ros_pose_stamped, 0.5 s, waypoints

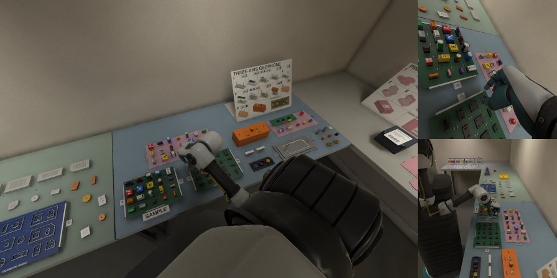R 392 -229 89, 0 1 -100, 94 34 1, 6, tips 15 31 124, 16 62 125, 6 44 75, -10 40 66, -22 39 59. Base. Head -41 52. Camera 47 -53 737, 47 -41 -78, -66 -75 0
pose: {position: {x: 0.3919, y: -0.2291, z: 0.0889}, orientation: {x: -0.574, y: -0.819, z: -0.003, w: 0.000}}
gripper: {position: 0.0065}
thumb: {thumb_x: 0.0148, thumb_y: 0.0313, thumb_z: 0.1241}
index: {index_x: 0.0155, index_y: 0.0618, index_z: 0.1252}
middle: {middle_x: 0.0062, middle_y: 0.0438, middle_z: 0.0746}
ring: {ring_x: -0.0097, ring_y: 0.0401, ring_z: 0.0661}
little: {little_x: -0.0216, little_y: 0.0392, little_z: 0.0593}
base: {forward: 0.0000, left: 0.0000, turn_left: 0.000}
head: {pan: -0.720, tilt: 0.900}

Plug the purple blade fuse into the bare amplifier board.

pose: {position: {x: 0.4777, y: -0.2599, z: 0.0698}, orientation: {x: -0.362, y: -0.931, z: 0.001, w: -0.051}}
gripper: {position: 0.0068}
thumb: {thumb_x: 0.0146, thumb_y: 0.0314, thumb_z: 0.1244}
index: {index_x: 0.0149, index_y: 0.0625, index_z: 0.1255}
middle: {middle_x: 0.0061, middle_y: 0.0437, middle_z: 0.0746}
ring: {ring_x: -0.0097, ring_y: 0.0404, ring_z: 0.0666}
little: {little_x: -0.0213, little_y: 0.0392, little_z: 0.0597}
base: {forward: -0.0001, left: 0.0001, turn_left: 0.000}
